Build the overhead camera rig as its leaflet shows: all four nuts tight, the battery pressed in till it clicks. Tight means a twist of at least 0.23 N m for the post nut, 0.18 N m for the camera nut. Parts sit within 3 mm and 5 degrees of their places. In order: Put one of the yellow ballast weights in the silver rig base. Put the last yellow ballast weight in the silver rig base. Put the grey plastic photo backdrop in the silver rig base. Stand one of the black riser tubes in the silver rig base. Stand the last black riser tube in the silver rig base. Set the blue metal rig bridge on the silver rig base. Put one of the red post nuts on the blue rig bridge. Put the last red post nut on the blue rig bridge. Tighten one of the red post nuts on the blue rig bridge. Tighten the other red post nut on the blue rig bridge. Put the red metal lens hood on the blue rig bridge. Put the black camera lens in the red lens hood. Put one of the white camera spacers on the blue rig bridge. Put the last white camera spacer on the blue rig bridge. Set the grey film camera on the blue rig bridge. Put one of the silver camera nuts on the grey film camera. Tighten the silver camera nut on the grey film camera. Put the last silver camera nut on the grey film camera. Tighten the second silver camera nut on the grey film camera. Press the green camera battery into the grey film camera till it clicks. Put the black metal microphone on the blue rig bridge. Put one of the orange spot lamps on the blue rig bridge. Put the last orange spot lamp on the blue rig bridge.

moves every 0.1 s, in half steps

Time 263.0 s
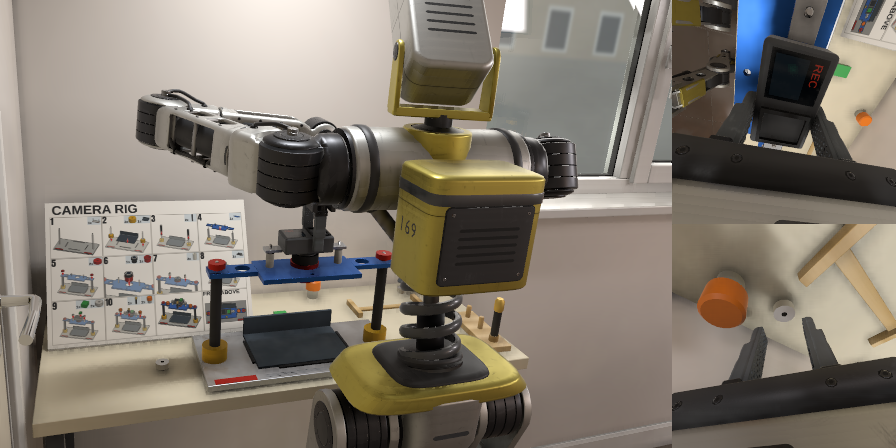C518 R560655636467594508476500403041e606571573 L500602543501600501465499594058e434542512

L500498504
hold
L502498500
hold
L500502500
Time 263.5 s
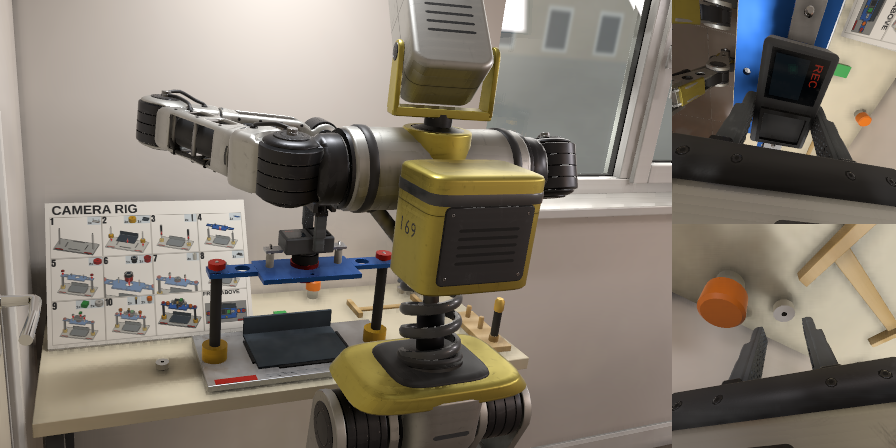C518 R560655636467594508476500403041e606571573 L500602544501600502464499593058e434542512

L500504500
L500504500
hold
hold
L500502500500500500515
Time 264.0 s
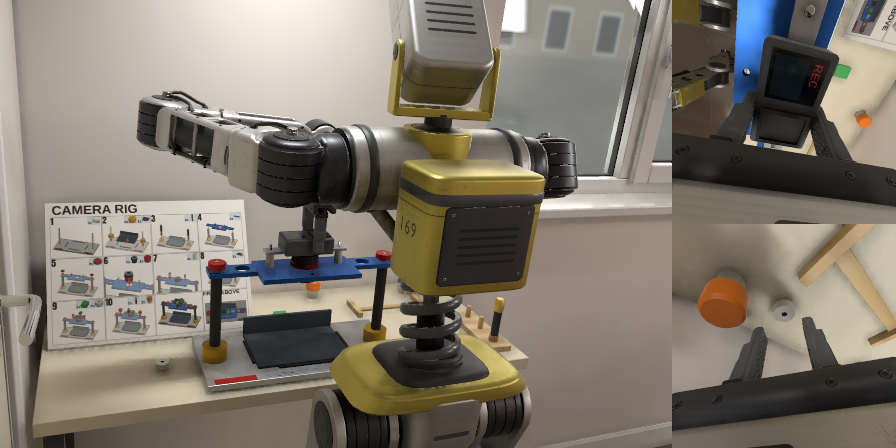C518 R560655636467594508476500403041e606571573 L500603544500600501464499593063e435542513

L500502500500500500512
L500496500
L500476500
L500456498
L494450496
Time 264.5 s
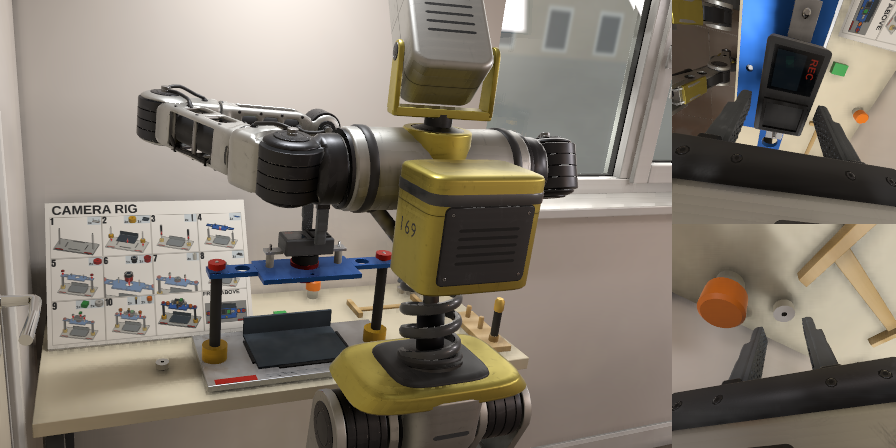C518 R560655636467594508476500403041e606571573 L500597543500600501464499593070e435540512

L480458493
L451476485
L425492476
L408498469e443506409
L400500465e448508399
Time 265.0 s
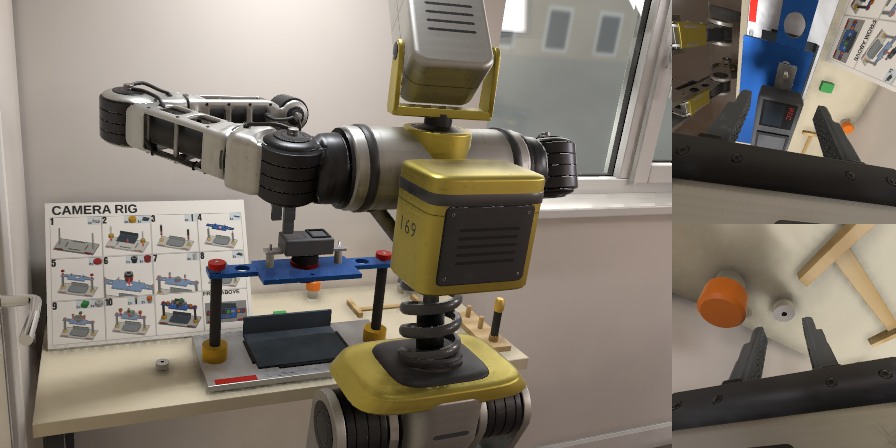C518 R560655636467594508476500403041e605571572 L482592537501600502464499593070e425538497

L396500466e456512392
L394502466500500500503e466512388
L396510466500498500500
L400522467498494502492
L412544471498488502500
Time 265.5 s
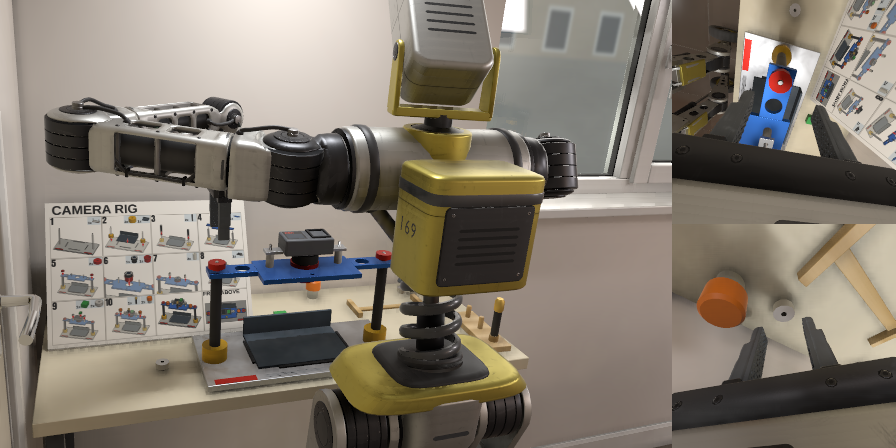C518 R560655635467594508476500403041e606571573 L454596528501600501461499592065e416543467

L424568474500482500495
L443588481500476500500
L459598486498472502494
L467602490498470502500
L471604490500470500495
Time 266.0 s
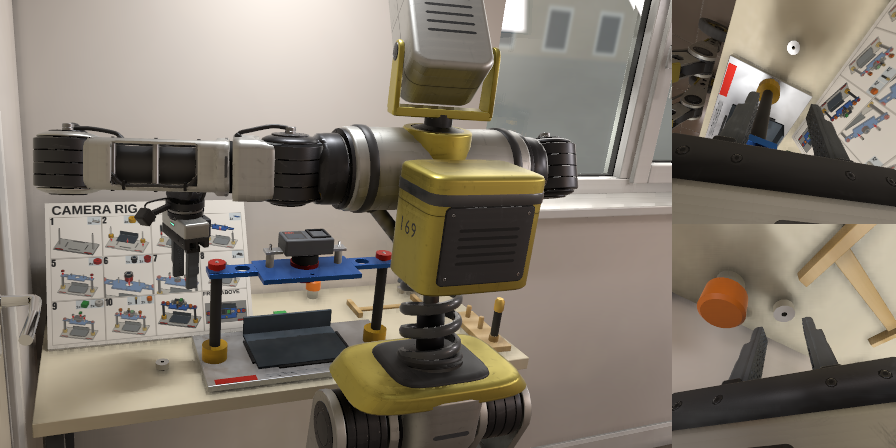C518 R560655636467594508476500403041e606571573 L440622523500600500440500580049e417549457

L471606490500472500500
L471604492500472502495e499514516
L473604491500470502500
L473598491502472500497
L477582491500478500500
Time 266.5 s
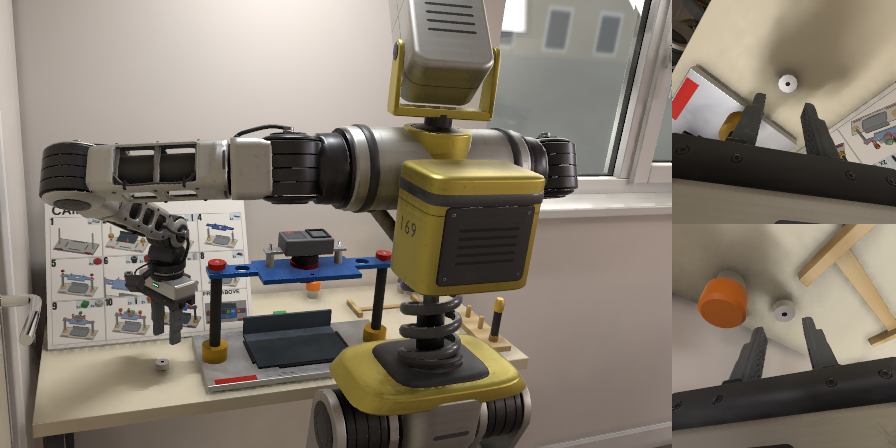C518 R560655636467594508476500403041e606571573 L433650520500600500421500561041e417555461

L484558495500484500500
L492530496
hold
L500500500
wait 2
L502502500500502500500
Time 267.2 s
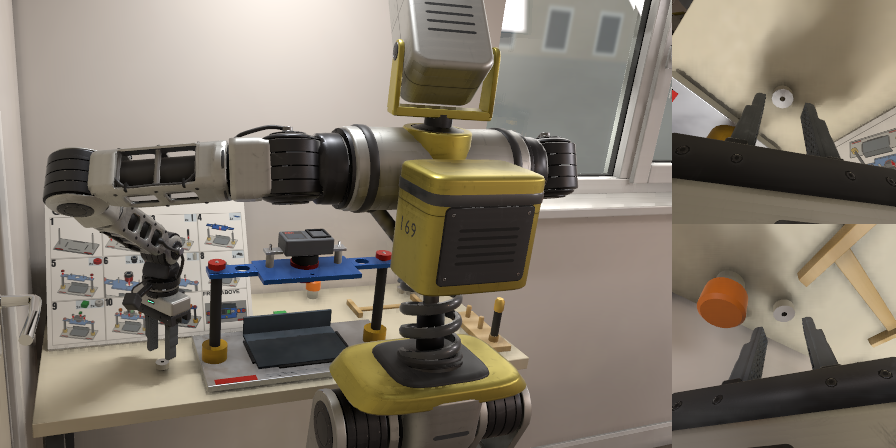C518 R560655636467594508476500403041e606571573 L431656520500600500418500557041e417558464

L502508500500508500500
L502516500500512500500
L502524500500512500500
L502526500
L500522500
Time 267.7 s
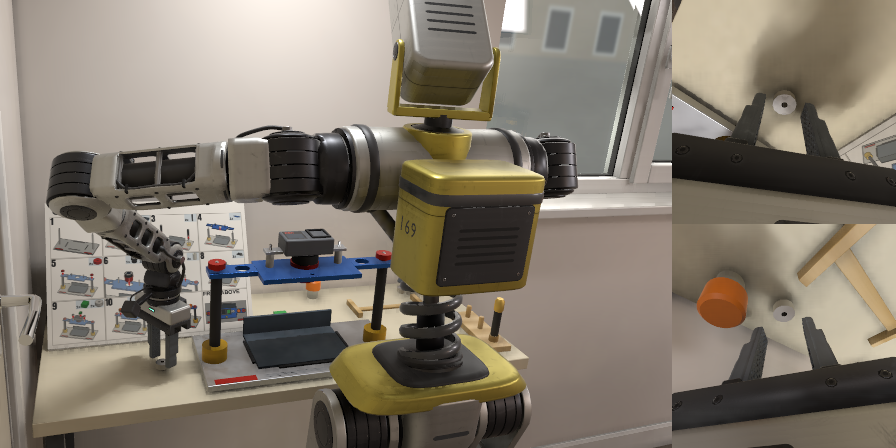C518 R560655636467594508476500403041e606571573 L432661520500600500423500564041e418560466

L500512500
hold
hold
L500500500500502500476
hold
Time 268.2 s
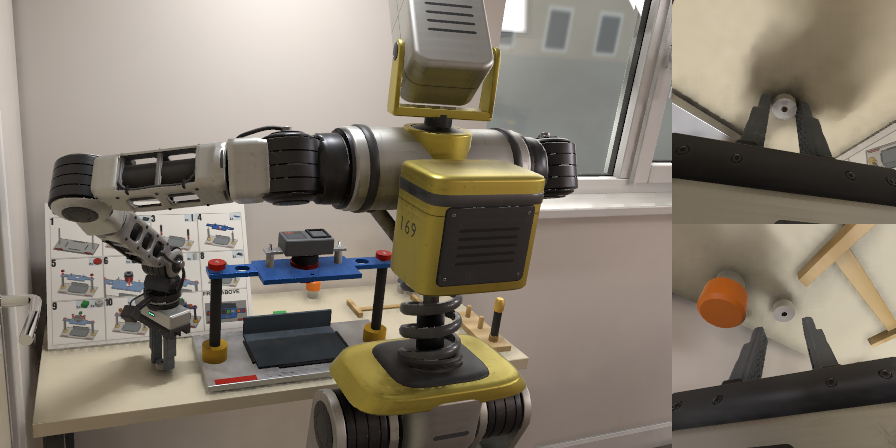C518 R560655636467594508476500403041e606571573 L432662520500600500423500564029e418560467

hold
hold
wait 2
L500476502500500500490
L504448502
L510422503500502500500
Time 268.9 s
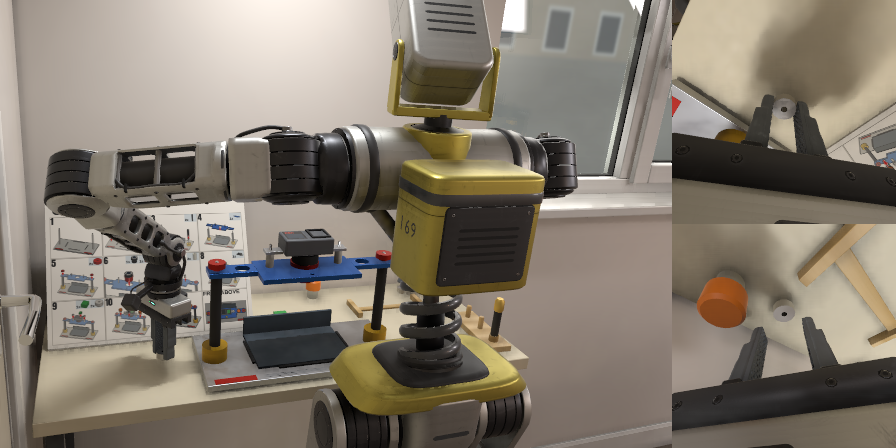C518 R560655636467594508476500403041e606571573 L432655520500600500423500564024e417558464

L514406503500506500500
L516398505500508500500
L518398505500508500500
L520398507498508500500
L520398507498508500500
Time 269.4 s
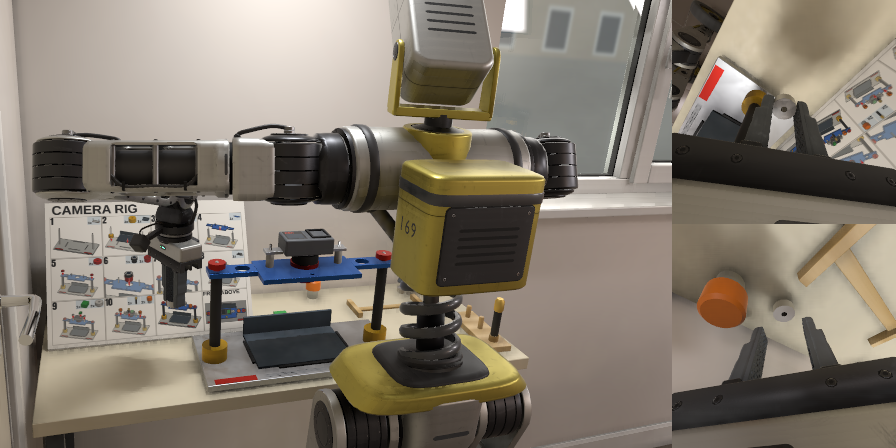C518 R560655636467594508476500403041e606571573 L437626522499600500428499570024e417551456

L518398505498508498500
L518398505498508498500
Re500502500 L522398507500508500500e498476506
L529402510500508500500
L545418516498508500500
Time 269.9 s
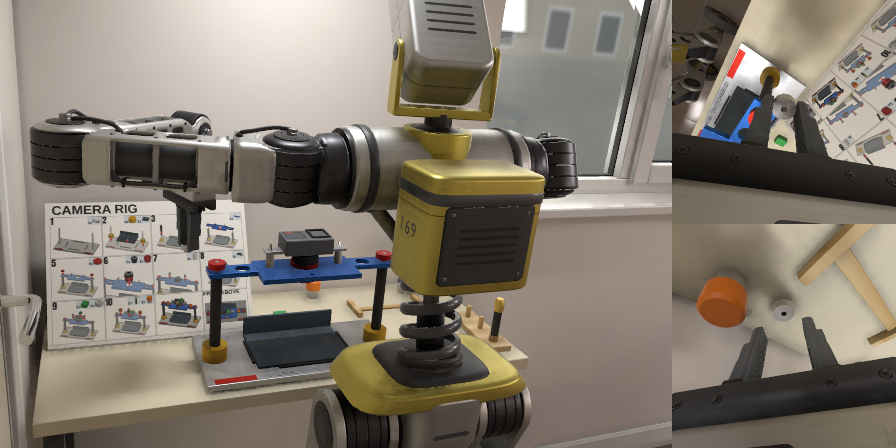C518 R559655636467594508476500403041e606571572 L444599524500600501434499575024e417545456

L563442521498508500500
L582468526500508500500
L596488529500508498500
L600498531500508498500e513484595
L596500531500506500500e521482599
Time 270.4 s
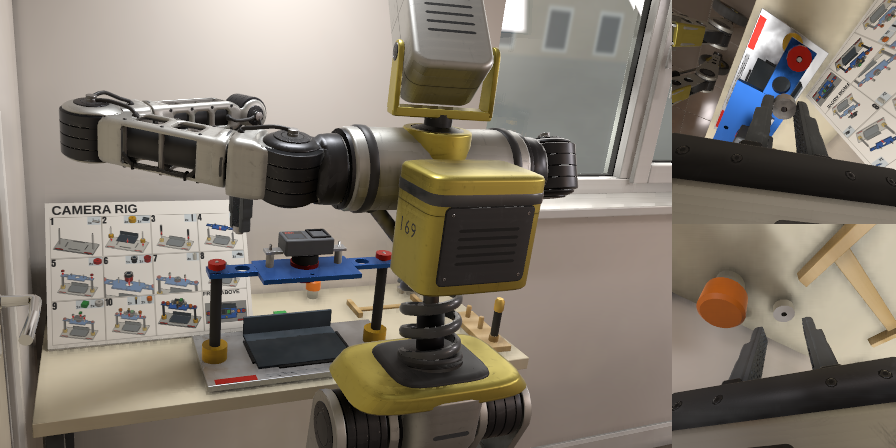C518 R559655636467594508476500403041e606571572 L468593531500600500439500580024e418541477

L580498526500506500500e523488583
L557500517e519492557
L529500508
L508500504
hold
hold
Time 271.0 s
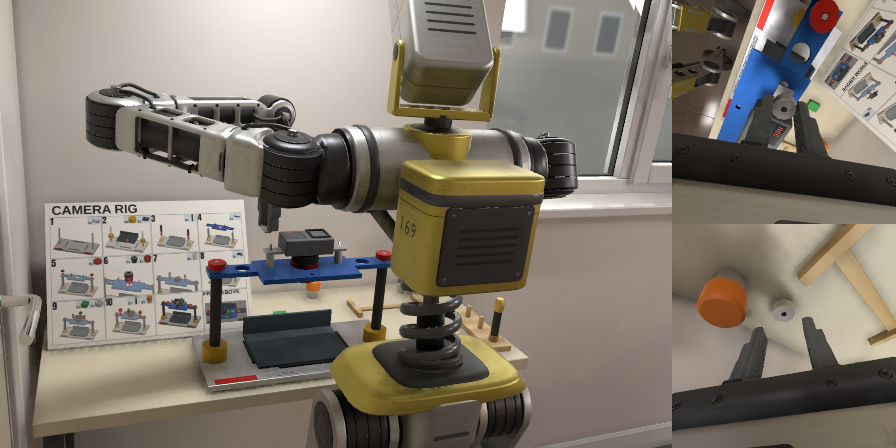C518 R559655635467594508476500403041e606571572 L478593535500600500441500581024e422539490

L506514504500502498500
L510528507
L508528506
L504522504502500500500
L502516502
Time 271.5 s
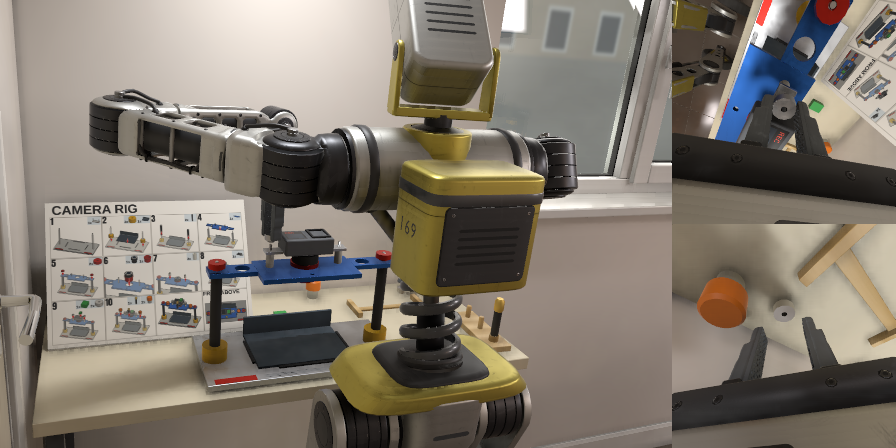C518 R560655636467594508476500403041e606571572 L480598536501600500442500581024e422541492

L500514500
L500514500
L500512500
L500506500
hold
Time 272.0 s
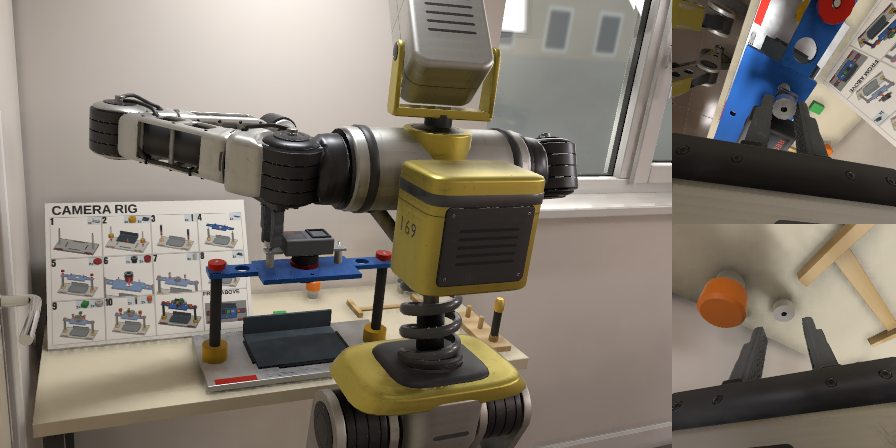C518 R560655635467594508476500403041e606571572 L480601536501600500442500581024e422543492

hold
L500502500500546500506
L500502500500592500500
L500502500500608500500e498498498
L500502500500602500500
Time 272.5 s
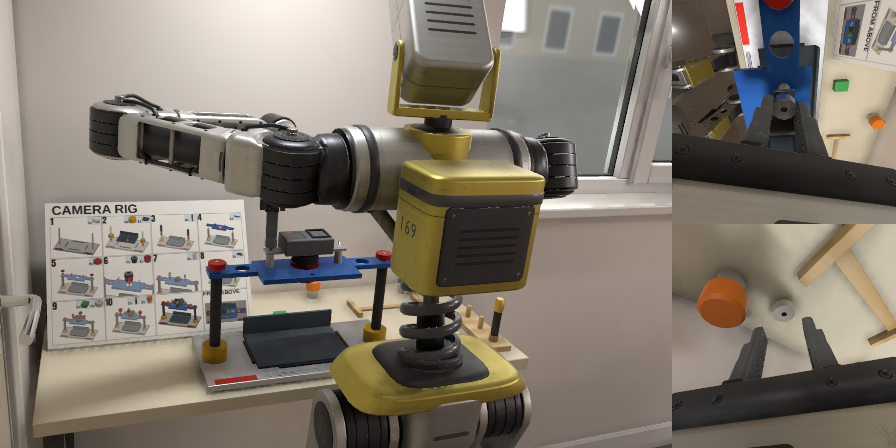C518 R560655635467594508476500403041e606571572 L480601536501600500502500600024e422543492

L500500500500564500500
L500500502500516498515
L500500502500464500504
L500500502500424500500
L500500500500406500500
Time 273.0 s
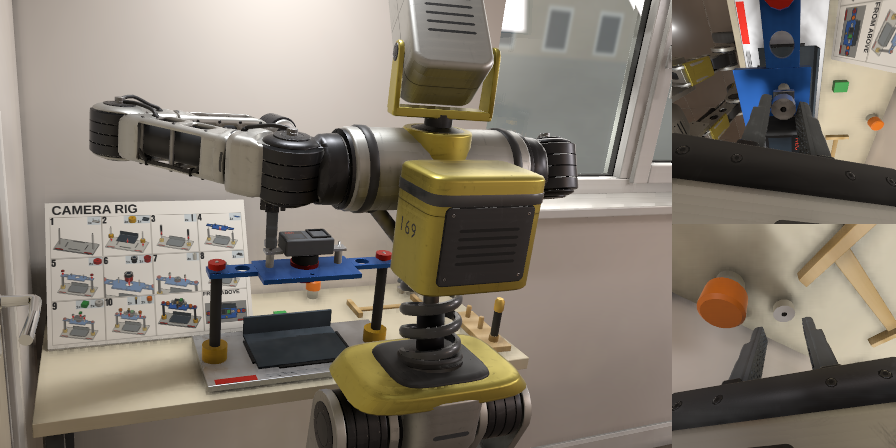C518 R560655636467594508476500403041e606571572 L480601536501600500482500598028e422543492

L500500500500404500500e500496500
L500500500500404500500
L500500500500410500500
L500500500500444500500
L500500500500488500493
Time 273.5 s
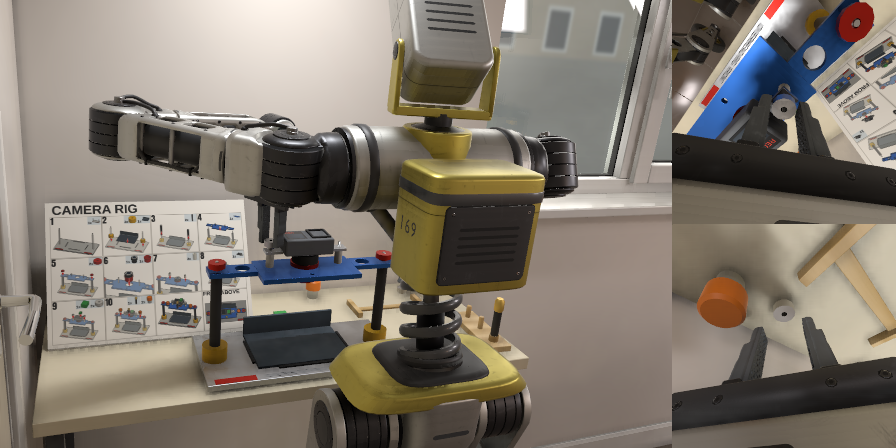C518 R560655636467594508476500403041e605571572 L480601536501600500422500563027e422543492

L500500500500538500500
L500500500500578500500e500498500
L500500500500594500500
L500500500500596500495
L500500500500596500500e500496500
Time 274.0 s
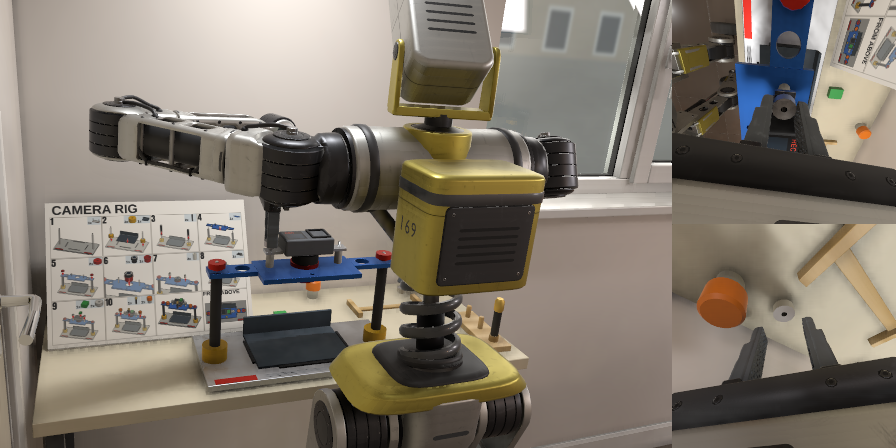C518 R559655636467594508476500403041e606571572 L480601536501600500487500599025e422544492

L500500500502590500500
L500500500502556500500
L500500500500512500515
L500500500500462500503
L500500502500422500500
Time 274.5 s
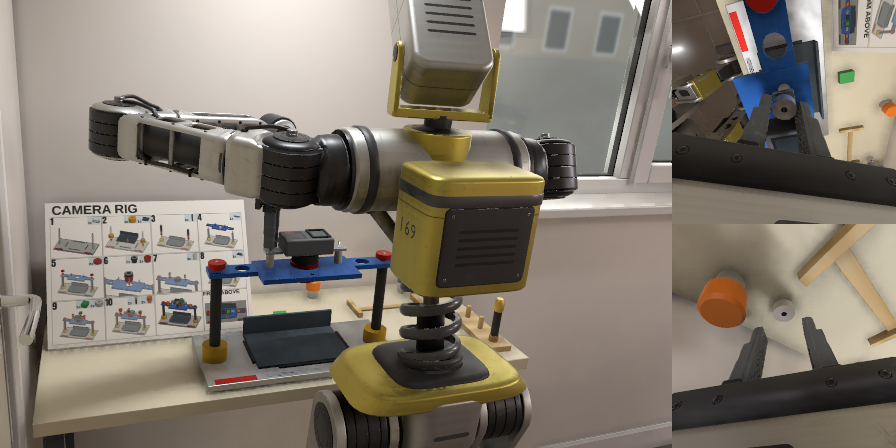C518 R560655636467594508476500403041e606571572 L480601536501600500499500600028e422543492

L500500502500406500500
L500500500500404500500e500494500
L500500500500404500500
L500500500500410500500
L500500500500444500500
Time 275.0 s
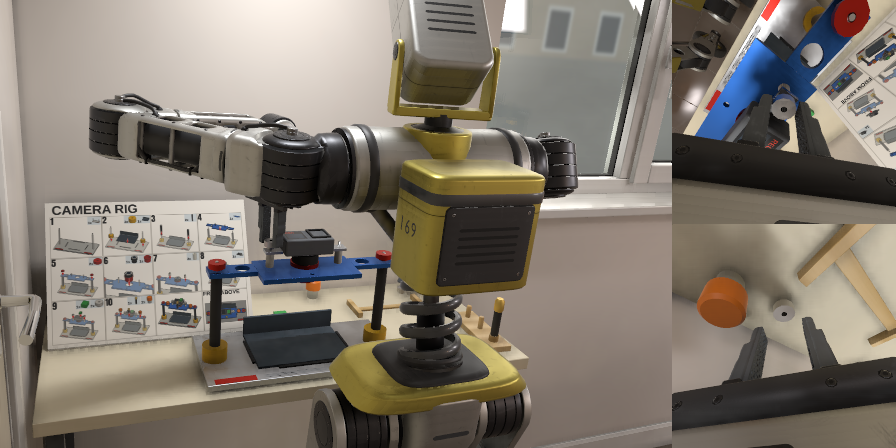C518 R560655636467594508476500403041e606571572 L480601536500600500424500565028e422543492

L500500500500488500493
L500500500500538500500
L500500500500578500500
L500500500500594500500e500498500
L500500500500596500494
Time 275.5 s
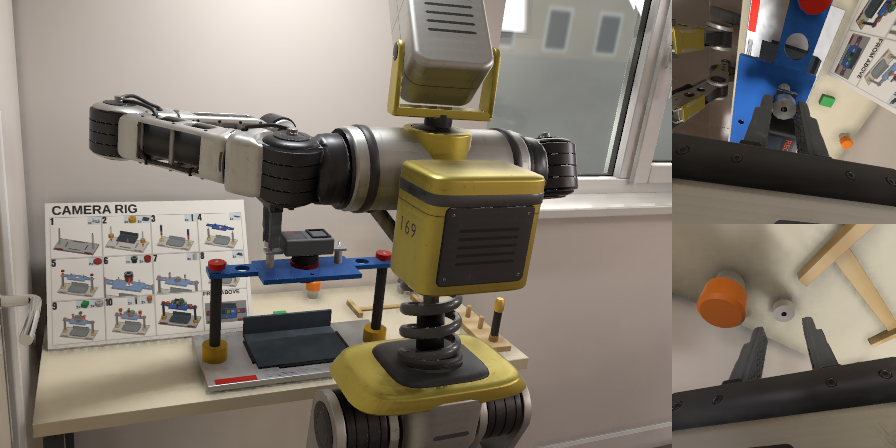C518 R560655636467594508476500403041e606571572 L480601536501600500469500595025e422543492

L500500500500596500500
L500500500500590500500
L500500500500556500500
L500500500500512500514
L500500500500462500503e500496500
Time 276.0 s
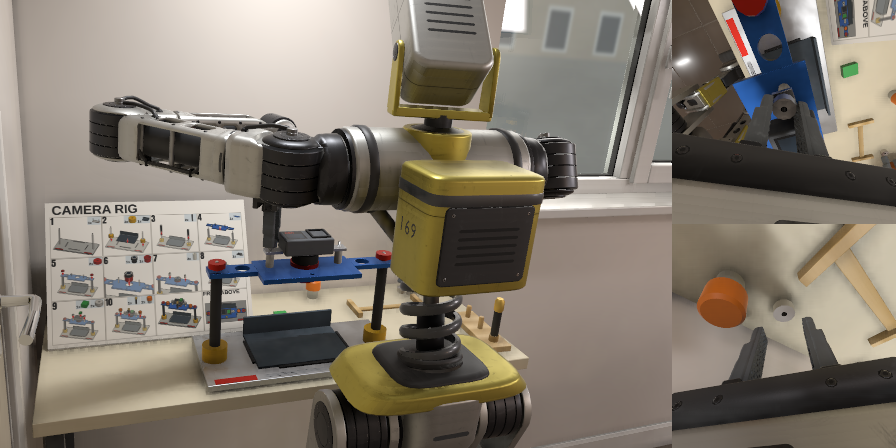C518 R560655636467594508476500403041e606571572 L480601536501600500514500599025e422544493

L500500500500424500500
L500500500500406500500
L500500500500404500500e500498500
L500500500500404500500
L500500500500410500500
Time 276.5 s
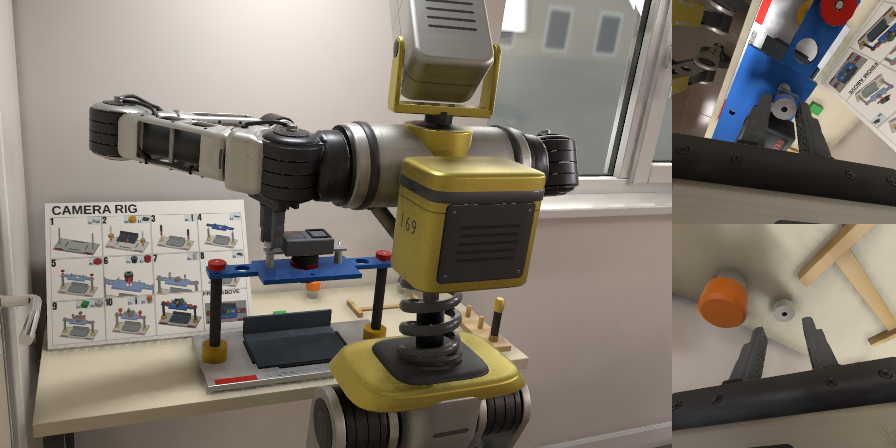C518 R560655636467594508476500403041e605571572 L480601536501600500433500574028e422543492

L500500500500444500500
L500500500500488500493e500492498
Re504496504 L500500500500538500500
L500500500500578500500
L500500500500594500500
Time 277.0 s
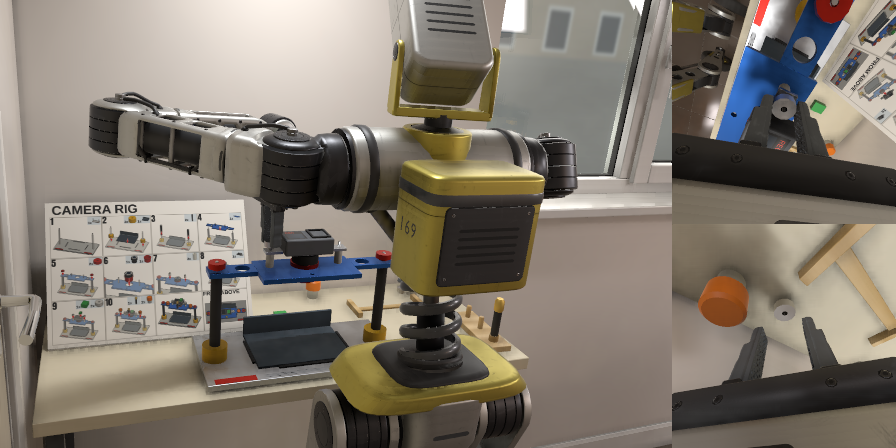C518 R560655636467594509476500403041e606570573 L480601536501600500452500588025e422542492

L500500500500596500495
L500500500500596500500
L500500500502590500500
L500500500502556500500
L500500500500512500515
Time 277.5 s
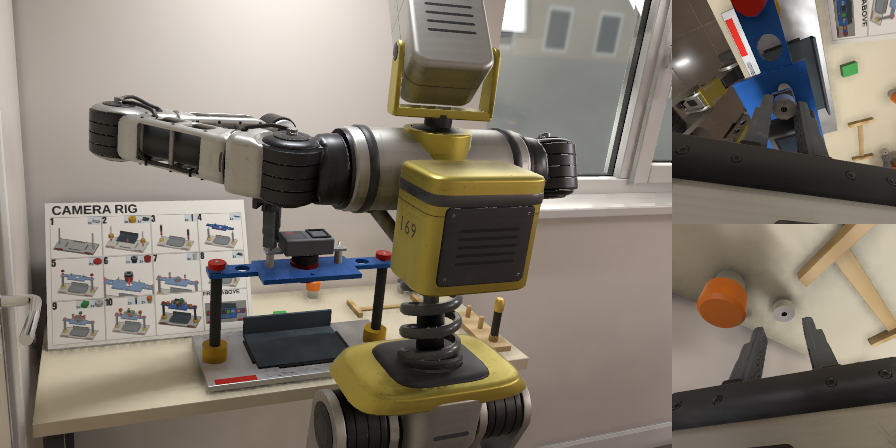C518 R560655636467594508476500403041e605570573 L480601536501600500519500598030e422543492

L500500500500462500503
L500500502500424500500e500494500
L500502502500406500500
L502500500500404498500
L500500500500404498500
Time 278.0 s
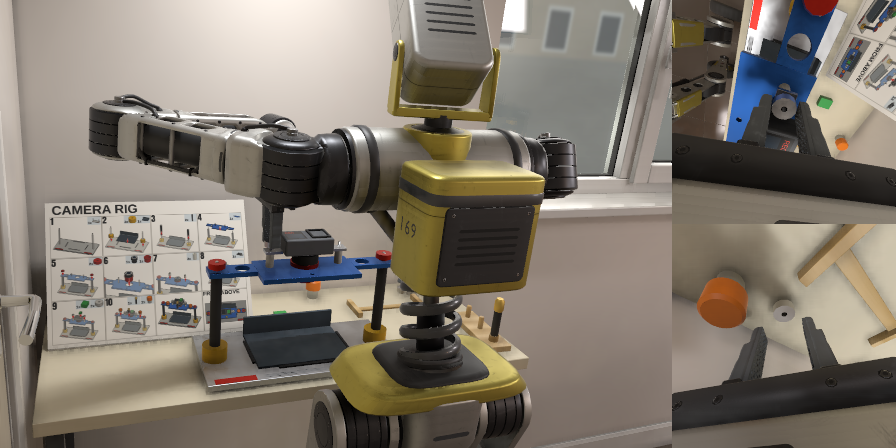C518 R560655636467594508476500403041e606570573 L480601536501600500447500585028e422543492

L500500500500410500500
L500500500498444500500
L500500500500488500493
L500500500500538500500e500492500
L500500500500578500500
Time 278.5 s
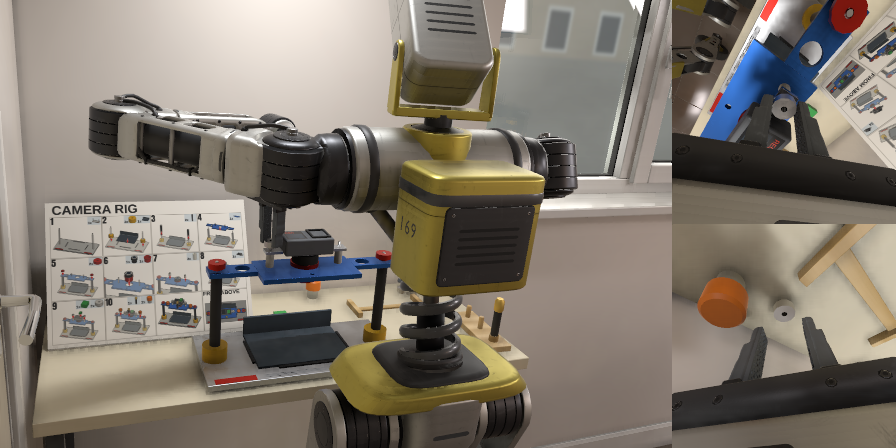C518 R560655636467594508476500403041e605570573 L480601536501600500437501577025e422543492

L500500500500594500500
L500500500502596500494
L500500500502596500500
L500500500502590500500e500494498
L500500500500556500500
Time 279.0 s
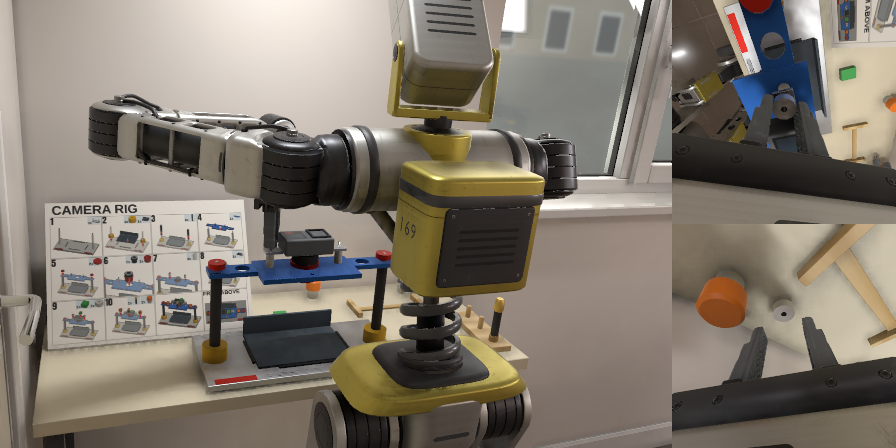C518 R559655635467594508476500403041e606570573 L480601536501600500517500599025e422543492

hold
hold
hold
L500500500500460500515
L500500500500418500503
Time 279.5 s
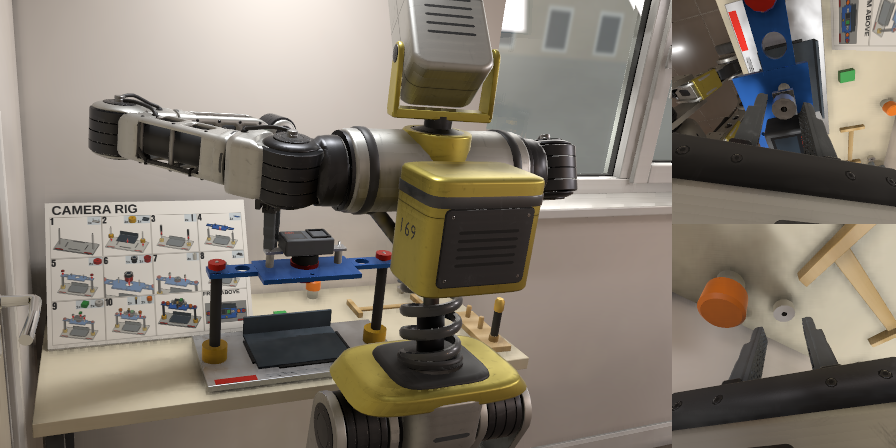C518 R560655636467594508476500403041e606570573 L480601536501600500499500600040e422543492

L500500500500404500500
L500500500498404500500
L500500500498404500500
L500500500500412500500
L500500500500446500500
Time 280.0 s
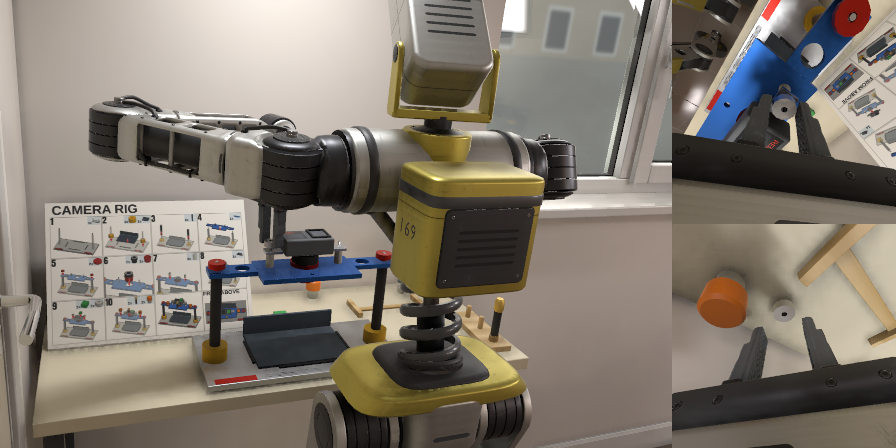C518 R560655636467594508476500403041e606570573 L480601536501600500424501565028e422544492

L500500500500488500493
L500500500500538500500e500490500
L500500500500576500500
L500500500500594500500
L500500500502596500496
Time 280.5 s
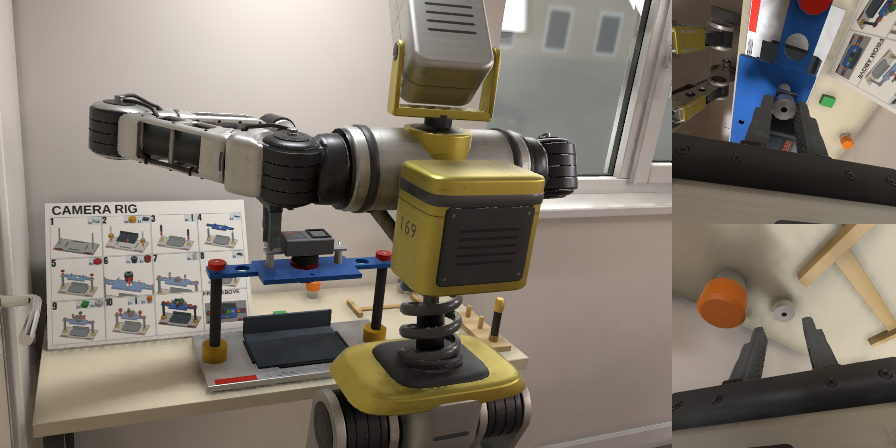C518 R560655635467594508476500403041e605570573 L480601536501600500469501595024e422543492

L500500500502596500500
L500500500502590500500
L500500500500556500500
L500500500500512500514
L500500500500462500504e502494502
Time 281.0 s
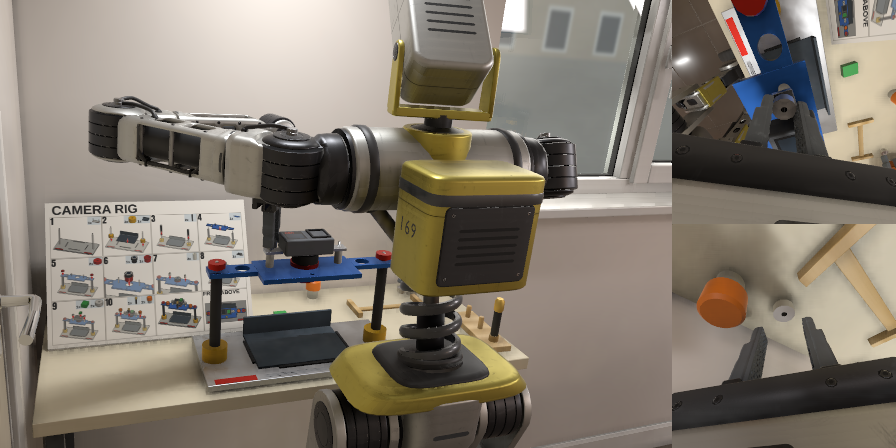C518 R560655636467594508476500403041e605570573 L480601536501600500514500599036e422544492

L500500500500424500500
L500500502500406500500
L500500500498404500500
L500500500498404500500e500492500
L500500500500410500500
